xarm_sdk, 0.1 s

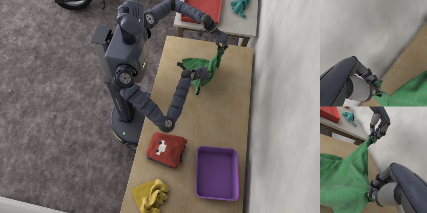R 483 60 991, 15 18 -97, 62 75 24, 0, tips 15 42 124, 21 54 126, 3 49 126, -13 47 122, -27 49 110. L 577 278 1030, 27 -12 -95, -87 39 -30, 0, tips 15 -39 125, 20 -53 127, 4 -53 126, -13 -47 122, -28 -49 109. Base. Camera 469 -887 2382, -13 43 -89, 97 24 -2
right.set_servo_cartesian([483.4, 60.0, 991.5, 166.4, 0.1, 140.4])
right.set_gripper_position(0)
right.move_thumb(15.5, 42.5, 124.2)
right.move_index(20.7, 54.0, 126.2)
right.move_middle(3.0, 49.4, 126.1)
right.move_ring(-13.0, 47.5, 121.6)
right.move_little(-27.1, 49.1, 109.6)
left.set_servo_cartesian([576.9, 278.2, 1030.1, -162.5, -0.1, -113.9])
left.set_gripper_position(0)
left.move_thumb(15.0, -38.8, 124.8)
left.move_index(20.3, -53.5, 126.5)
left.move_middle(4.5, -52.6, 125.5)
left.move_ring(-12.8, -47.2, 122.0)
left.move_little(-27.7, -48.9, 109.4)
base.move(0.0, 0.0, 0.0)

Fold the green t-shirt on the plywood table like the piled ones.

right.set_servo_cartesian([500.6, 33.3, 1011.7, 164.4, 0.3, 140.5])
right.move_thumb(19.8, 76.6, 105.1)
right.move_index(19.3, 32.3, 116.2)
right.move_middle(4.7, 38.1, 119.5)
right.move_ring(-13.0, 47.4, 121.6)
right.move_little(-27.0, 49.1, 109.6)
left.set_servo_cartesian([579.1, 266.8, 1045.3, -160.9, -0.2, -113.5])
left.move_thumb(19.7, -75.7, 105.3)
left.move_index(19.2, -30.1, 116.0)
left.move_middle(4.9, -42.5, 119.6)
left.move_ring(-12.8, -47.7, 121.8)
left.move_little(-27.7, -48.8, 109.4)
